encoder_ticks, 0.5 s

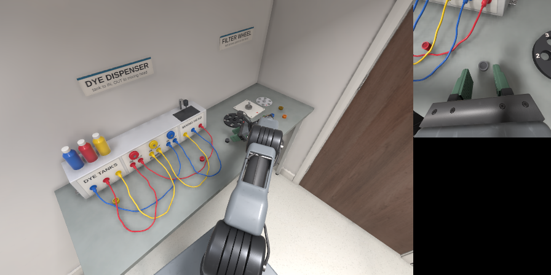R joints 59 73 51 54 72 60, 494 -440 60, 63 44 -64, 58 -82 1, 42. Torso joints 515. Base. Camera 5 117 747, 57 -43 -70, -60 -80 0
2718,2879,2624,2660,2863,2736,42,515,0,0,2048

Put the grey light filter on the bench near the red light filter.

2676,2933,2585,2681,2827,2744,42,515,0,0,2048
